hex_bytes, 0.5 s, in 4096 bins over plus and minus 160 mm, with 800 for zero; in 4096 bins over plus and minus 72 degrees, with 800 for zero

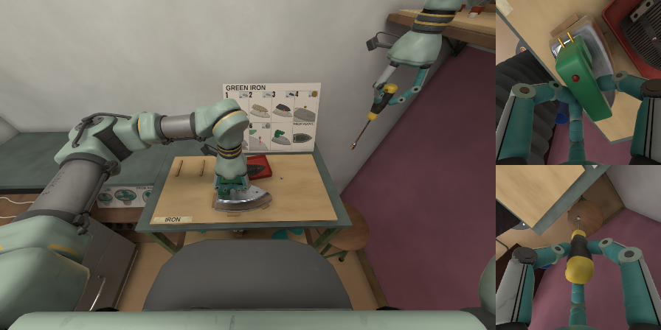R 385 223 454, 0 100 0, 94 0 34, 25, tips 0 -19 145, 19 10 146, -18 10 146. L -47 439 300, -1 100 -3, 2 3 100, 19, tips 0 33 134, 7 -7 128, -6 -7 129. Base. Camera 558, 0 75 67, 100 0 0

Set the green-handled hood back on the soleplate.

800800800800800800EDC8008008008008008008008008007FD8008818117F3801F8A8008008008008008008017F580D800800800
